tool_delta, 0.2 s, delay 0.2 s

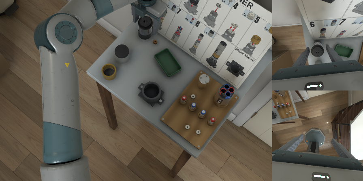R 243 923 -27, 0 100 0, 50 0 -87, 128. L 29 1193 674, 0 100 0, 82 0 -58, 74. Camera 1253, 0 94 33, 100 1 0

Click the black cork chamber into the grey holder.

R500500500500500500500 L501500501500500499500
